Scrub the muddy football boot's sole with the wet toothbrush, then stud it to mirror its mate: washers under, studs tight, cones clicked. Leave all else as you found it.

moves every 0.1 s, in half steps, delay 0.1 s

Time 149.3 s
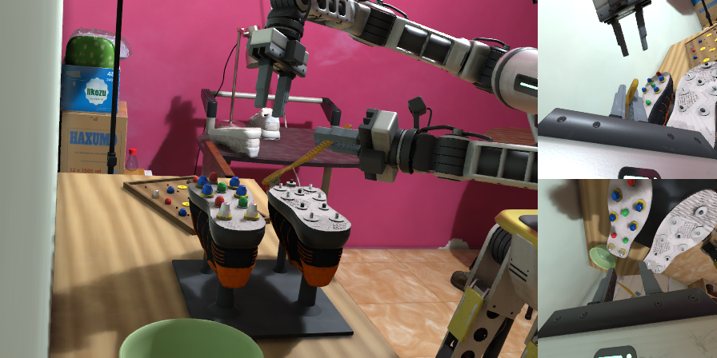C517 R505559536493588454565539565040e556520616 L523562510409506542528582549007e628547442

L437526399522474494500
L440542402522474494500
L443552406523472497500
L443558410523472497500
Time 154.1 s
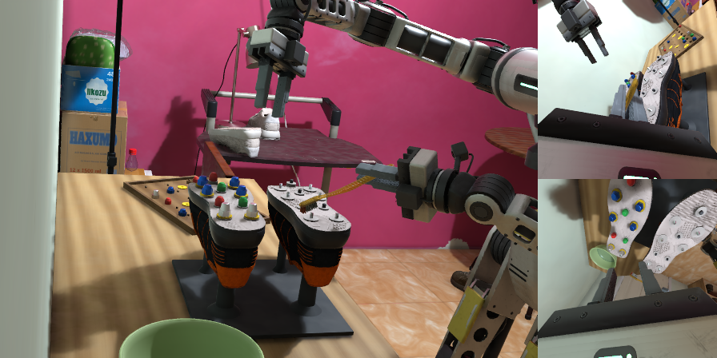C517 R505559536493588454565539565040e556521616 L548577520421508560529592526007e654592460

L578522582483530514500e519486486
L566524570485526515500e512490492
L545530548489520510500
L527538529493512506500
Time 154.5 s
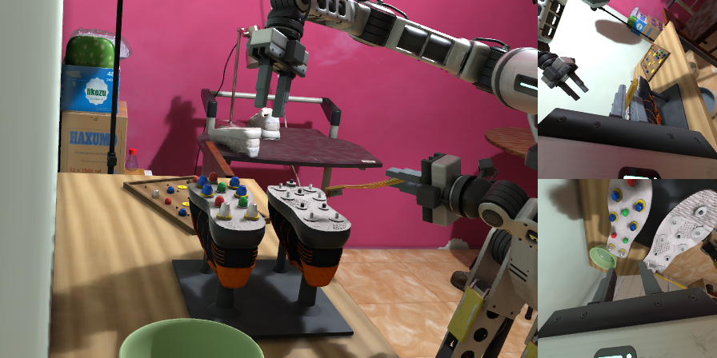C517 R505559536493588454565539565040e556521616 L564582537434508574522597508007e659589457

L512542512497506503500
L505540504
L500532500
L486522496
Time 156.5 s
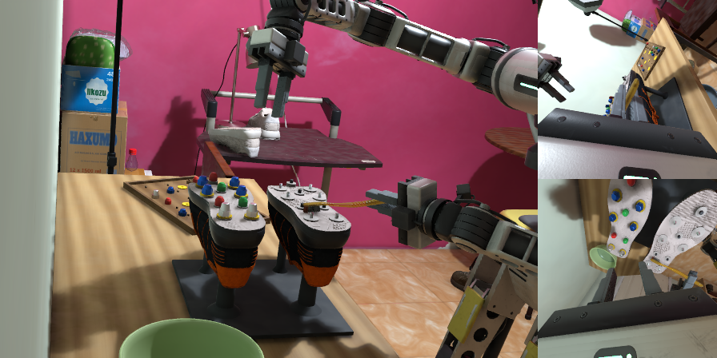C517 R506559536493588454565539565040e556520616 L558593537436509576519598505008e654594461

L548502514
hold
hold
L465500491
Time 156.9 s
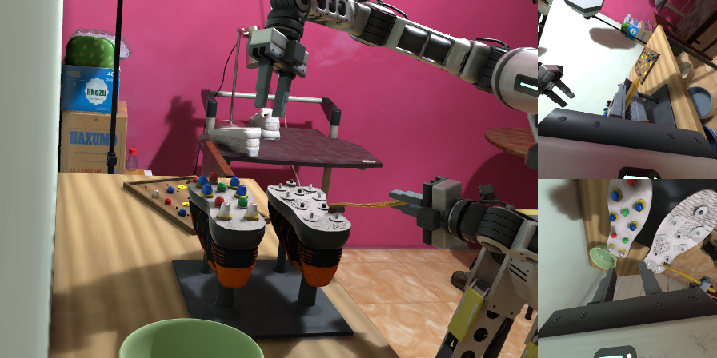C517 R505559536493588454565539565040e556521616 L566593539436509576519598505008e662591459

L428500480
L407500473
L414502476
L485500495
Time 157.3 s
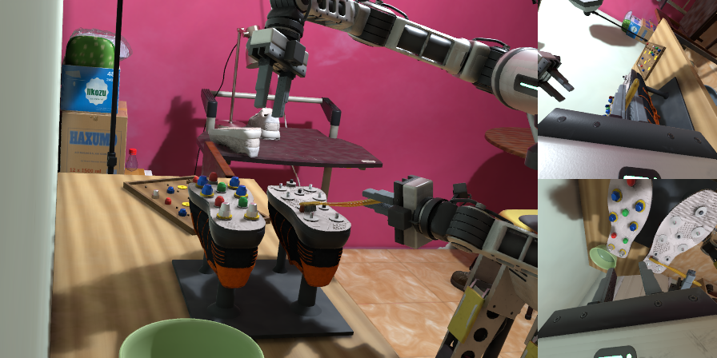C517 R505559536493588454565539565040e556520616 L551592535437509577520598505008e653594462

L561500515
L600502526
L592502525
L517502505
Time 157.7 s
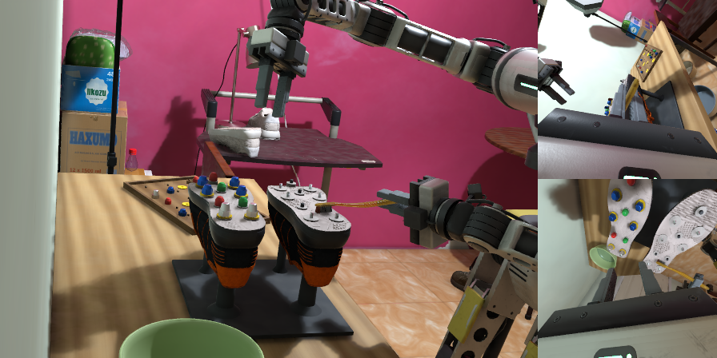C517 R506559536493588454565539565040e556521616 L563592538436509576520598505008e658592460

L441500485
L403500473
L413502475
L485502495
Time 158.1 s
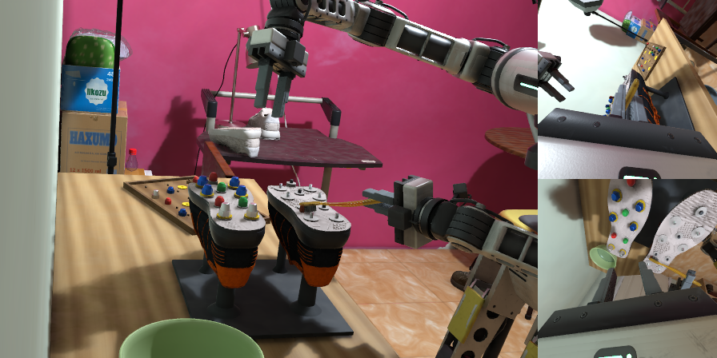C517 R505559536493588454565539565040e556520616 L551592535437509577520598505008e653594462

L561502515e544484480
L600502526e569476471
L591500526e562476477
L517500505e509492493
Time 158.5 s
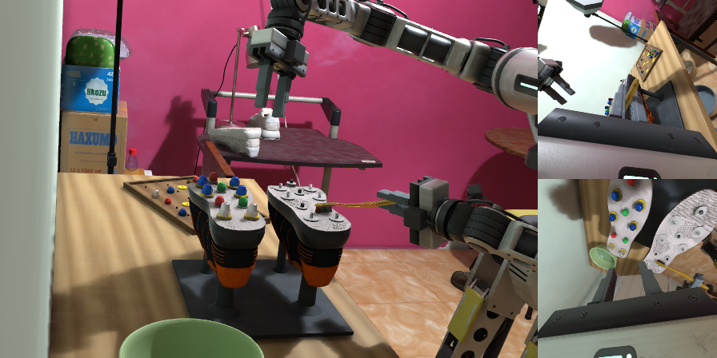C517 R506559536493588454565539565040e556521616 L563593538436509576519598505008e658592459

L439502485e455514513
L403502473
L413500475
L487500494
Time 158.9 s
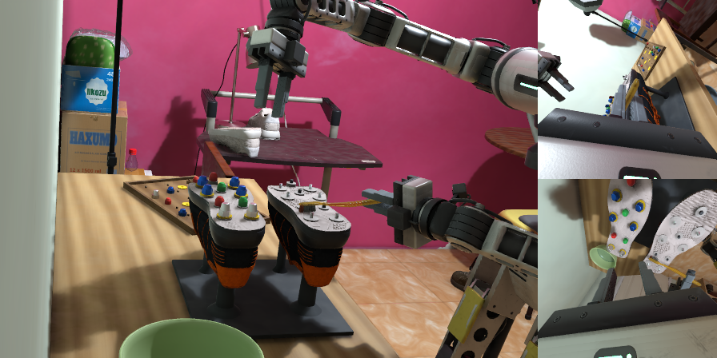C517 R505559536493588454565539565040e556521616 L551592535437508577520598505008e652593461

L561502515
L599502528
L597496527
L560476517
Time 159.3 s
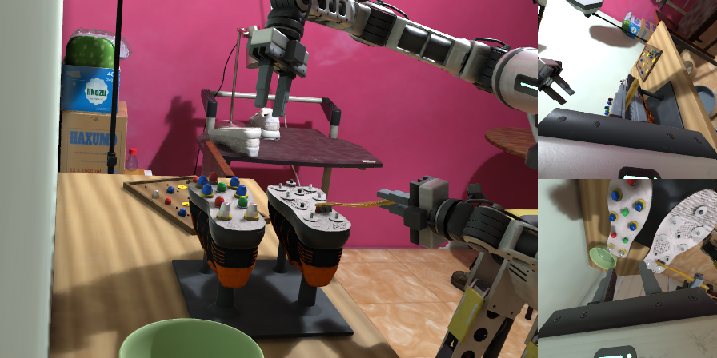C517 R506559536493588454565539565040e556520616 L563592539436509576519598505008e658592459

L517456512
L482464536
L465486561
L474514545
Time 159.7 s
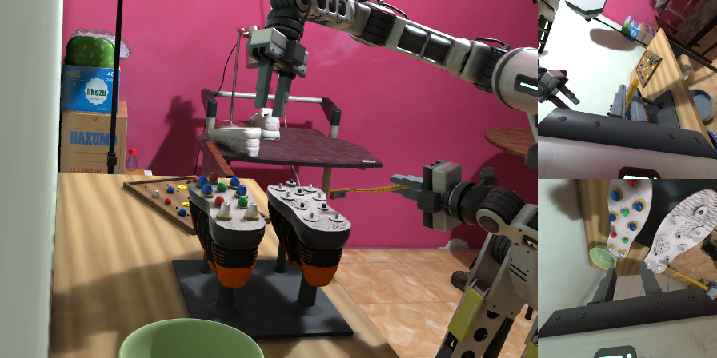C517 R505559536493588454565539565040e556520616 L565586545437509577520598505007e658590458

L492532514
L501532498
L495524496
L461512490
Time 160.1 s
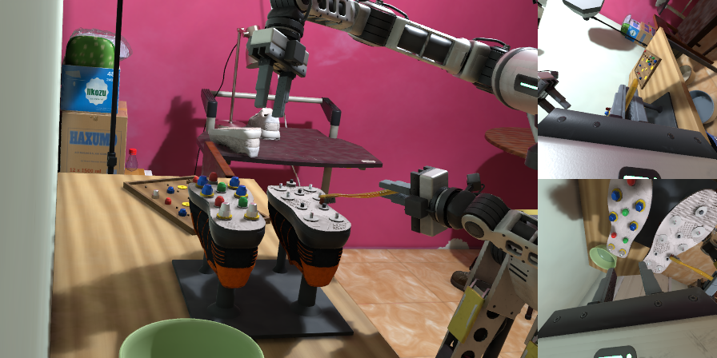C517 R506559536493588454565539565040e556520616 L563592549437509577520598505007e655595463

L426506479e442494499
L409504474
L423502477
L491502496
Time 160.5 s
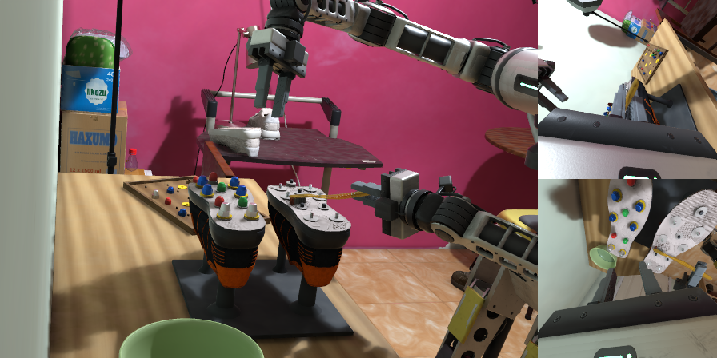C517 R505559536493588454565539565040e556520616 L547592545437509577520598505008e644594463

L561502515
L598502525
L590502524
L517502505
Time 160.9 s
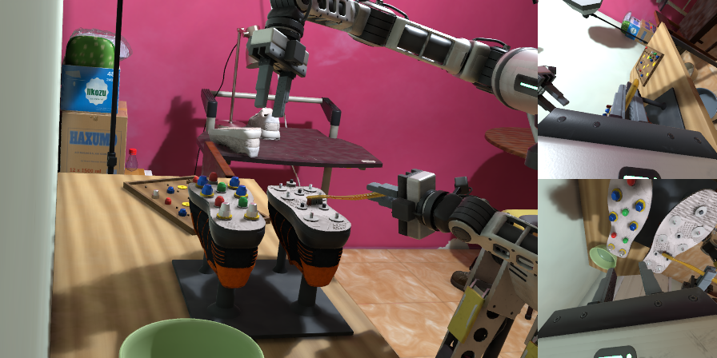C517 R506559536493588454565539565040e556521616 L560592548436509576520598505008e650594462

L441502485
L403502473
L413502475
L485500494
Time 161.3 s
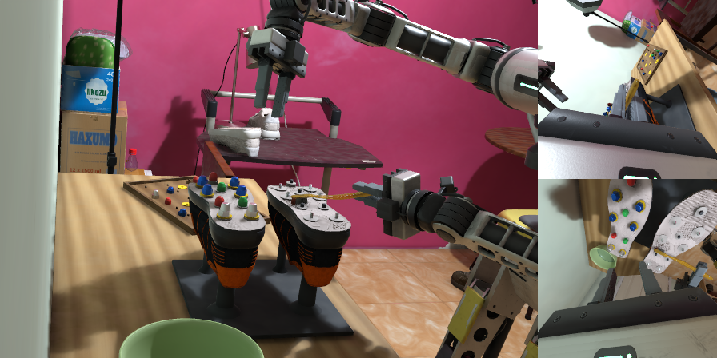C517 R505559536493588454565539565040e556520616 L548592545437509577520598505008e644592461

L559502515
L594502525
L589500526
L554500517
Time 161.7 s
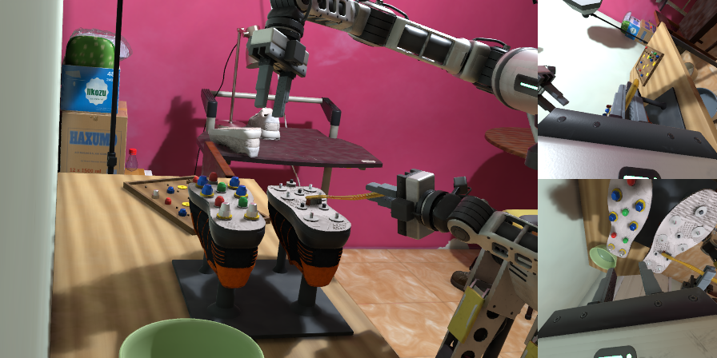C517 R506559536493588454565539565040e556520616 L557593547436509576520598505008e648592460

L519500506
hold
hold
L463502490501502498500e465488491
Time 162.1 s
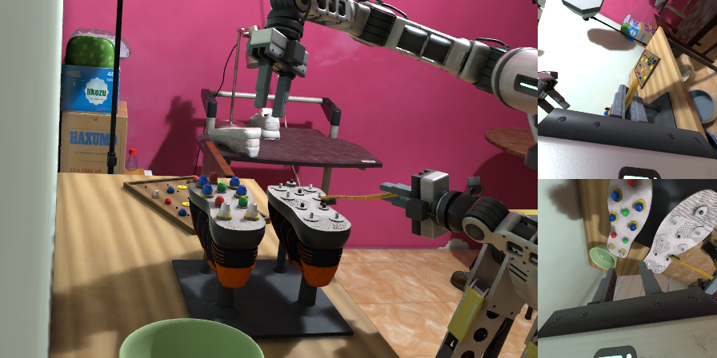C517 R505559536493588454565539565040e556521616 L564592549436509577520598505007e654593461

L424502478e433480488
L403502471e429490502
L415502474e447504516
L485500494e489498500
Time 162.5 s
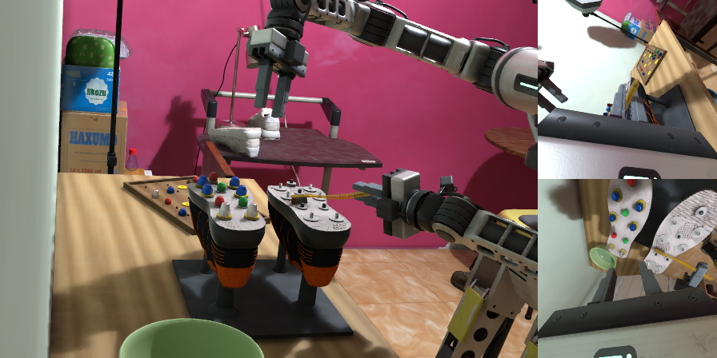C517 R505559536493588454565539565040e556520616 L548592545437509577520598505008e643591460

L559502515e532486477
L597504527e559492480
L589500526
L517500505
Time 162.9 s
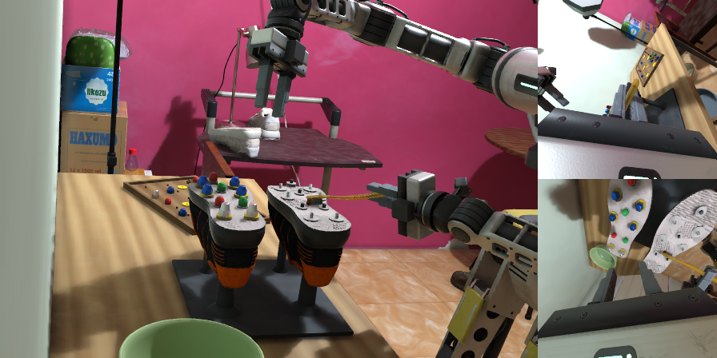C517 R506559536493588454565539565040e556520616 L560593548437509577519598505008e647590458

L441502485
L403504473
L412502473
L485500494
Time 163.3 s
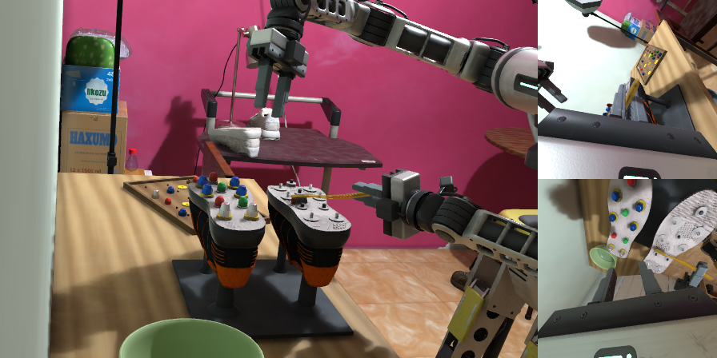C517 R505559536493588454565539565040e556520616 L548593545437509577520598505008e641588457

L561502515e532492481
L598502525e566504489
L590500524e572518505
L517500505e510498498
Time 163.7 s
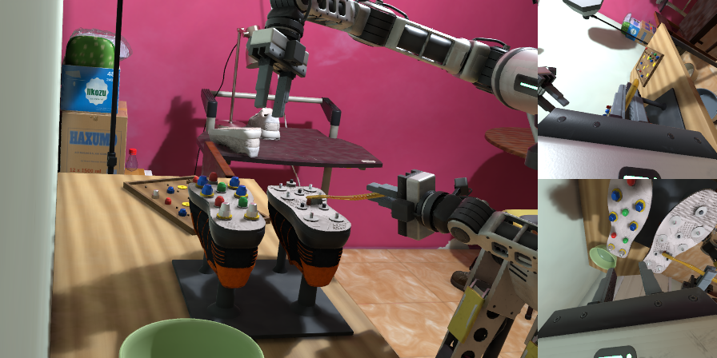C517 R506559536493588454565539565040e556520616 L560593548437508577519598505008e646589457

L441502485e447484492
L403502473e435496509
L413500475
L487500494
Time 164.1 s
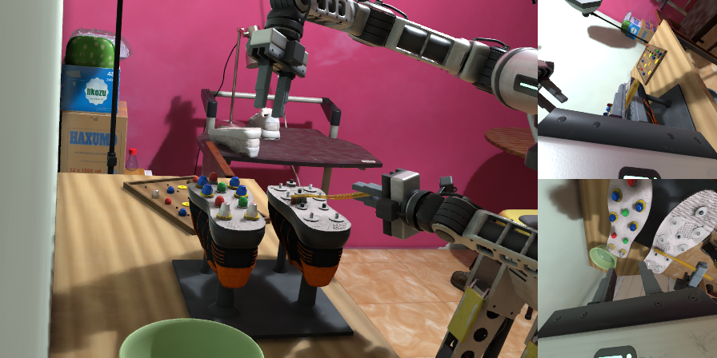C517 R505559536493588454565539565040e556521616 L548593545437509577520598505008e641589458

L561502515e536492483
L598502525e566504489
L588500523e570516504
L517500507
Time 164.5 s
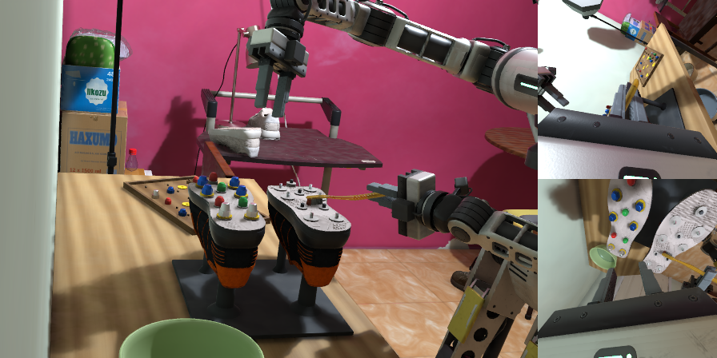C517 R506559536493588454565539565040e556520616 L560593548437509577519598505008e647589458

L443502486
L405502474
L412500473
L485500494
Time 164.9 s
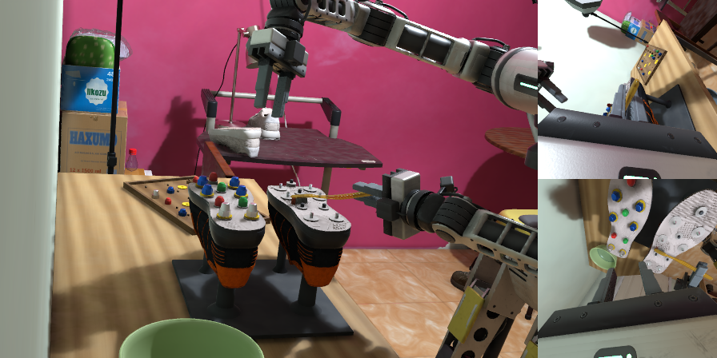C517 R505559536493588454565539565040e556520616 L548592545437509577520598505008e641588457

L561502515e532490481
L597502527e564504488
L589500526e571520507
L517500505e510500498
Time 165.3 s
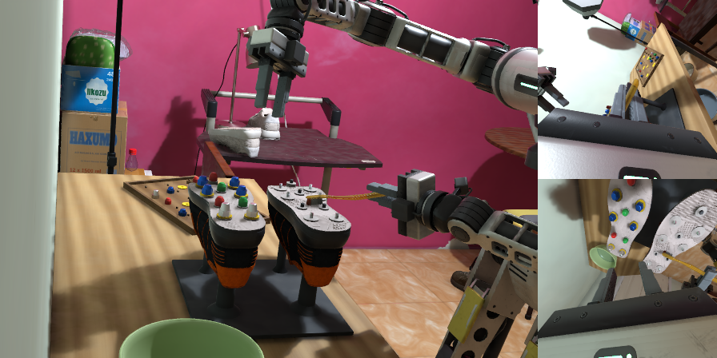C517 R506559536493588454565539565040e556520616 L560592548437508577519598505008e646589457

L442502483e448482490
L403502473e435494509
L411502474e454514526
L485502494e492500503
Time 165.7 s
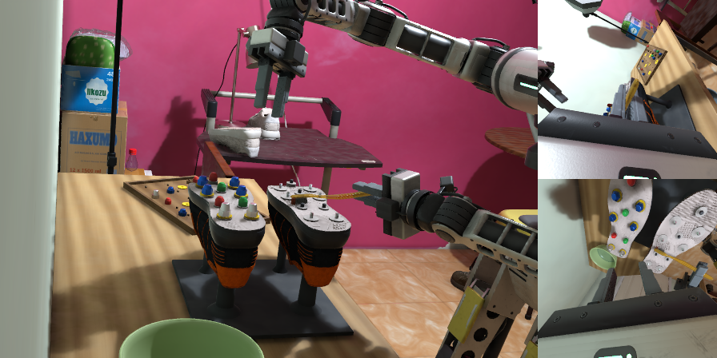C517 R505559536493588454565539565040e556520616 L548592545437508577520598505008e641589458

L560502513e533490479
L594502523e562502488
L589500526e571518507
L553500514e546512509
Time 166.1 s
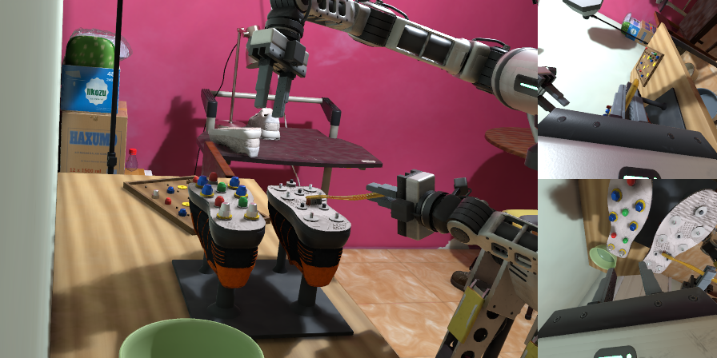C517 R506559536493588454565539565040e556521616 L559593548437508577519598505008e646590458

L519500506
hold
hold
hold
L463502490
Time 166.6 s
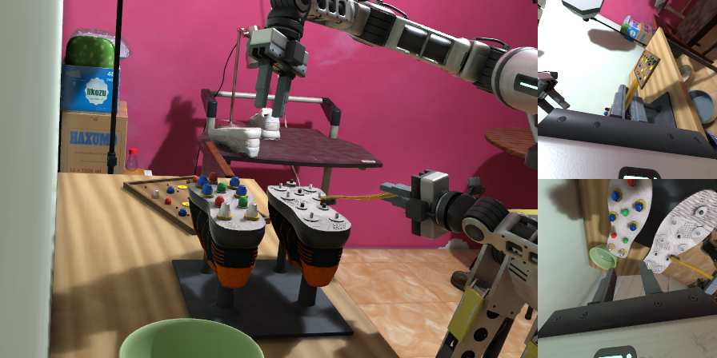C517 R505559536493588454565539565040e556520616 L564592549437509577520598505007e653591459

L424502480
L403502473
L414502476
L485500494
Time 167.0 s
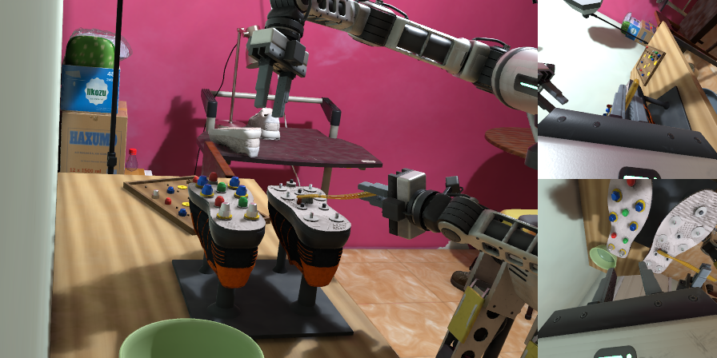C517 R505559536493588454565539565040e556520616 L550592546437509577520598505008e641588458

L562502514e535490480
L598504525e565504487
L589500526e569520506
L518500508e513504501
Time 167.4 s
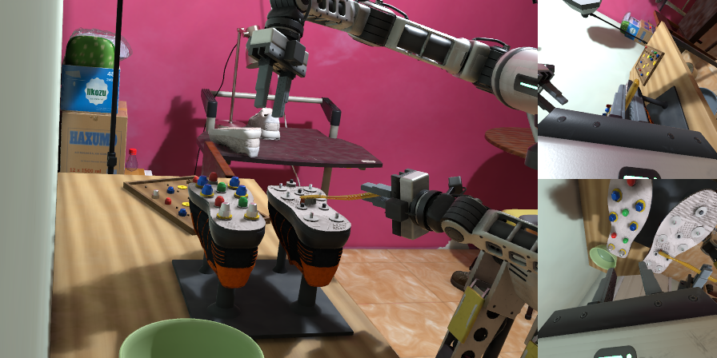C517 R506559536493588454565539565040e556521616 L557593547437509577520598505008e646589457

L441500485e454492500
L403502473e438500512
L414500476e453510523
L487500494e492500503
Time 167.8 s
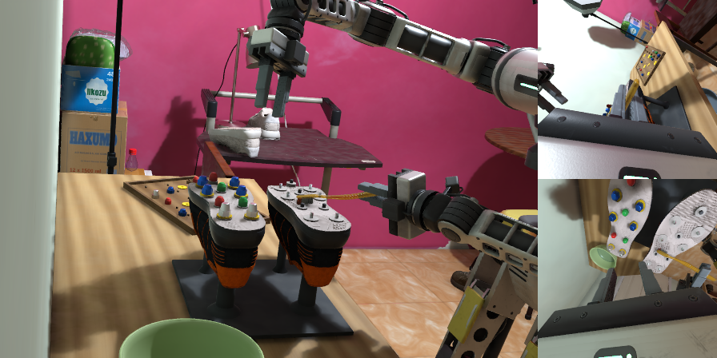C517 R505559536493588454565539565040e556521616 L550593545437509577520598505008e642590459

L561502515e529482473
L598502525501500498500e556488476
L589500526
L518500508
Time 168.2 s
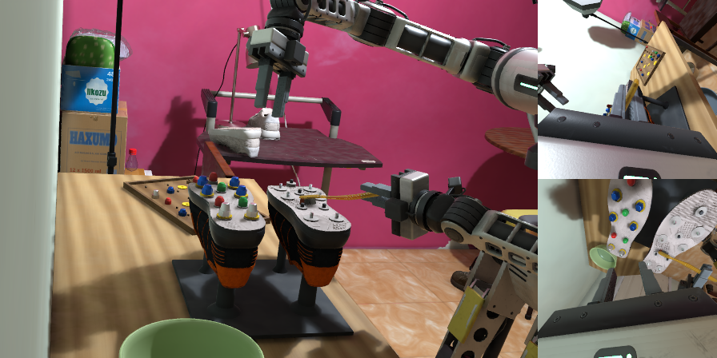C517 R506559536493588454565539565040e556520616 L557593547437509577519598505008e646589457

L443502486e446480490
L403502471e432492506
L413500475e455512524
L487500494e492500503
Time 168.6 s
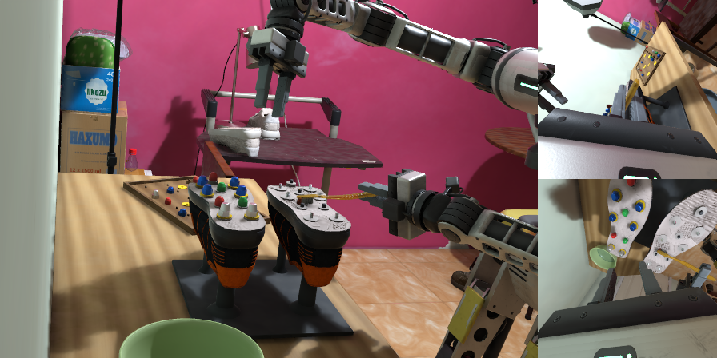C517 R505559536493588454565539565040e556521616 L550593545437509577520598505008e641588458

L561502515e533488479
L598504525e565502487
L589500526
L517500505
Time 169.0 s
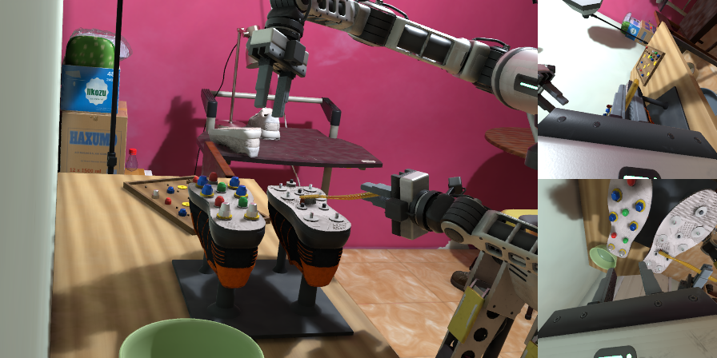C517 R506559536493588454565539565040e556520616 L557593547437508577519598505008e646589457

L441502485e449484493
L403502473e434496511
L413500473
L485500494
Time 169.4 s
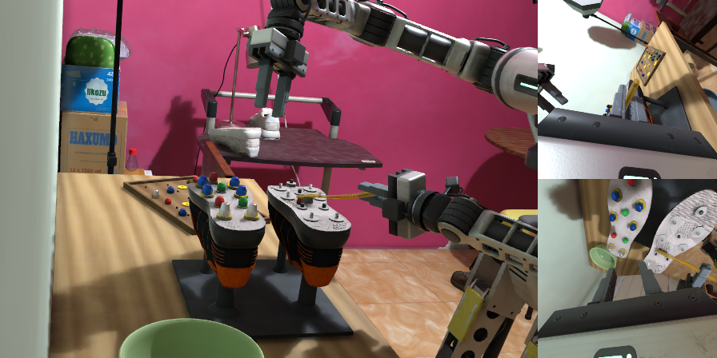C517 R505559536493588454565539565040e556520616 L550593546437509577520598505008e641589459

L559502515
L598504525
L590500524
L520500509
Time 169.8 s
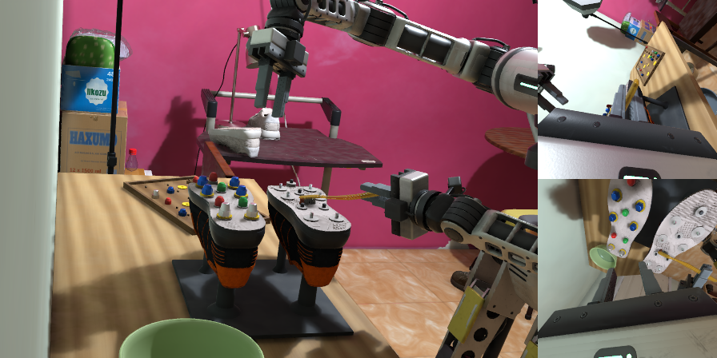C517 R506559536493588454565539565040e556520616 L557593547437509577519598505008e646588457

L442502488e446480490
L405502474e432492506
L413500473
L487500494
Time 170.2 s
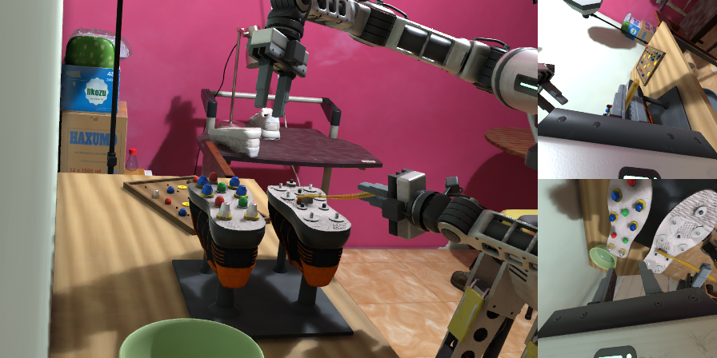C517 R505559536493588454565539565040e556521616 L550593546437509577520598505008e641588457

L559502515e533488479
L596502524e565500487
L589500526
L519500506
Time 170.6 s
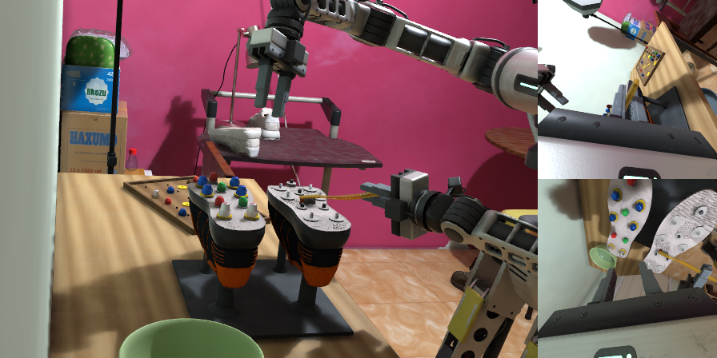C517 R506559536493588454565539565040e556520616 L557593547437509577519598505008e646589457

L443502486e453490497
L403502473e438500512
L414500476e452512525
L485500494e491500500
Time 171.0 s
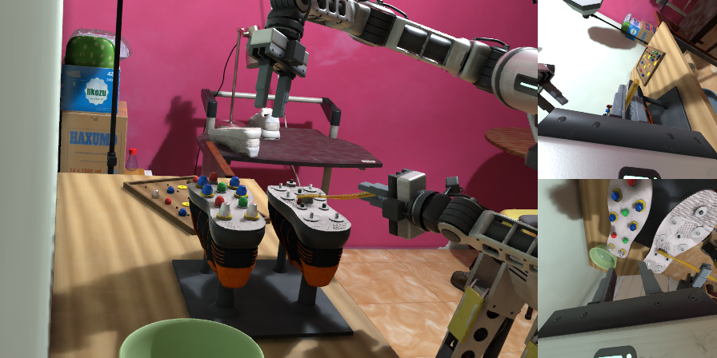C517 R505559536493588454565539565040e556520616 L550593546437509578520598505008e642590459

L560502513e527480473
L594504523e552488475
L591502526
L557500520
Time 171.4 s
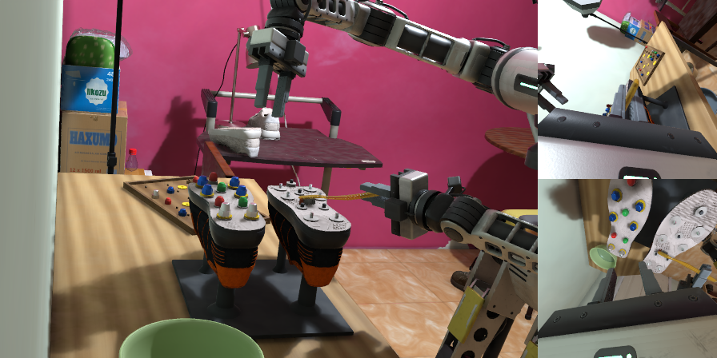C517 R506559536493588454565539565040e556520616 L557593547437509577520598504008e645588457

hold
L506500502
hold
L502496501
